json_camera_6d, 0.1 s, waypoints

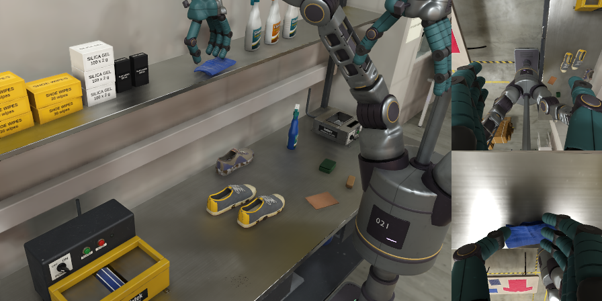R -75 -387 1792, 0 85 53, 67 -39 63, 73, tips 0 -54 232, 37 48 235, 0 48 235, -37 48 235. L 458 -214 1176, -4 85 53, -73 -39 56, 202, tips 0 120 232, 37 -117 234, 0 -117 234, -37 -117 234. Camera 1373, 5 -85 -53
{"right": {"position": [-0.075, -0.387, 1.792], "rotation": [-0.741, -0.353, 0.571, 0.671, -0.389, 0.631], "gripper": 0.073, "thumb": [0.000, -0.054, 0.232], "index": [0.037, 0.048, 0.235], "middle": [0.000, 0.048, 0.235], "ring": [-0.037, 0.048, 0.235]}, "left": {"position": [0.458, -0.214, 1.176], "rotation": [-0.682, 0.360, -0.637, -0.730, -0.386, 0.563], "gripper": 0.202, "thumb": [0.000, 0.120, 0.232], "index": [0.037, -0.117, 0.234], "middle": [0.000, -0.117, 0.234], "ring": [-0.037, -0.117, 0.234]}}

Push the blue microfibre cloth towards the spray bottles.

{"right": {"position": [-0.069, -0.388, 1.795], "rotation": [-0.757, -0.350, 0.552, 0.654, -0.399, 0.643], "gripper": 0.044, "thumb": [0.000, -0.037, 0.232], "index": [0.037, 0.032, 0.235], "middle": [0.000, 0.032, 0.235], "ring": [-0.037, 0.031, 0.235]}, "left": {"position": [0.458, -0.214, 1.176], "rotation": [-0.682, 0.359, -0.638, -0.730, -0.388, 0.563], "gripper": 0.202, "thumb": [0.000, 0.120, 0.232], "index": [0.037, -0.117, 0.234], "middle": [0.000, -0.117, 0.234], "ring": [-0.037, -0.117, 0.234]}}
